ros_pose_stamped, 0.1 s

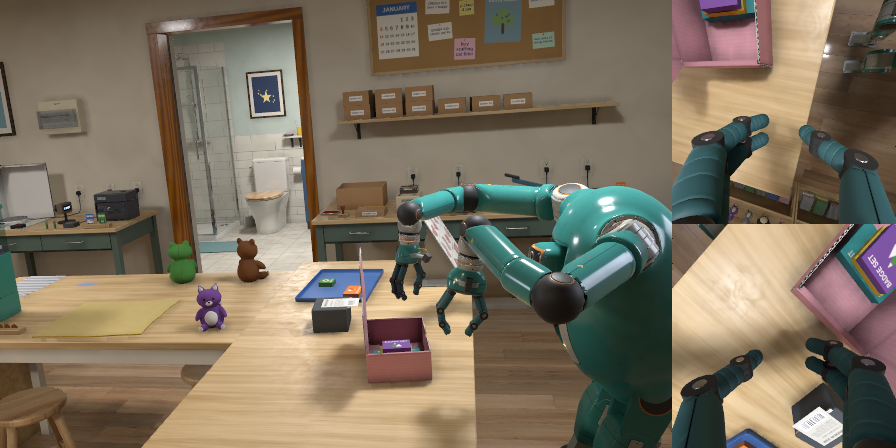R 516 -152 130, 6 4 -100, 66 75 7, 47, tips 0 -32 145, 12 32 146, -12 31 147. L 398 231 166, 21 1 -98, -98 -1 -21, 33, tips 0 25 146, 12 -24 147, -12 -25 147. Base. Camera 479 1663 732, 13 -97 -21, -99 -11 -8
right_pose: {position: {x: 0.5156, y: -0.1517, z: 0.1300}, orientation: {x: 0.354, y: 0.934, z: 0.031, w: 0.021}}
right_gripper: {position: 0.0467}
right_thumb: {thumb_x: 0.0000, thumb_y: -0.0323, thumb_z: 0.1453}
right_index: {index_x: 0.0115, index_y: 0.0316, index_z: 0.1464}
right_middle: {middle_x: -0.0115, middle_y: 0.0315, middle_z: 0.1465}
left_pose: {position: {x: 0.3983, y: 0.2310, z: 0.1656}, orientation: {x: -0.707, y: 0.700, z: -0.072, w: 0.075}}
left_gripper: {position: 0.0325}
left_thumb: {thumb_x: 0.0000, thumb_y: 0.0252, thumb_z: 0.1455}
left_index: {index_x: 0.0115, index_y: -0.0242, index_z: 0.1467}
left_middle: {middle_x: -0.0115, middle_y: -0.0246, middle_z: 0.1467}
base: {forward: 0.0000, left: 0.0000, turn_left: 0.000}

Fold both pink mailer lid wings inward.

right_pose: {position: {x: 0.5206, y: -0.1417, z: 0.1281}, orientation: {x: 0.384, y: 0.919, z: 0.083, w: -0.029}}
right_gripper: {position: 0.0403}
right_thumb: {thumb_x: 0.0000, thumb_y: -0.0288, thumb_z: 0.1452}
right_index: {index_x: 0.0115, index_y: 0.0296, index_z: 0.1464}
right_middle: {middle_x: -0.0115, middle_y: 0.0277, middle_z: 0.1465}
left_pose: {position: {x: 0.4238, y: 0.2094, z: 0.1918}, orientation: {x: -0.707, y: 0.694, z: -0.094, w: 0.099}}
left_gripper: {position: 0.0324}
left_thumb: {thumb_x: 0.0000, thumb_y: 0.0250, thumb_z: 0.1454}
left_index: {index_x: 0.0115, index_y: -0.0251, index_z: 0.1467}
left_middle: {middle_x: -0.0115, middle_y: -0.0243, middle_z: 0.1467}
base: {forward: 0.0000, left: -0.0002, turn_left: 0.000}
